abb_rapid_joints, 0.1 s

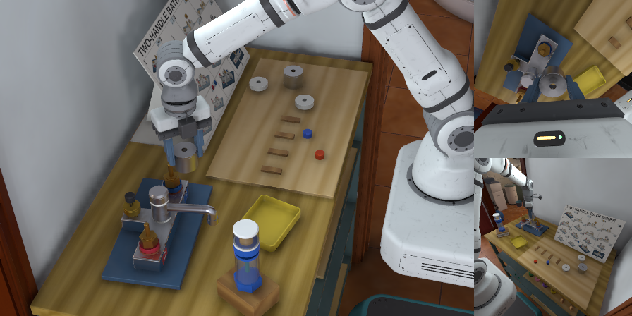R joints -19 28 93 0 59 69, 584 183 179, 0 0 -100, -76 -64 0, 50. Torso joints 492. Camera 106 1329 1230, 23 -72 -65, -96 -28 -3
MoveAbsJ [-19.4,27.6,93.3,-0.3,59.2,69.3], vmax, fine, tool0;
g_MoveTo 50.2;
Set_torso [492.4];

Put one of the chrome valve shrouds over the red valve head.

MoveAbsJ [-24.2,30.9,85.4,-0.2,63.5,69.2], vmax, fine, tool0;
g_MoveTo 43.7;
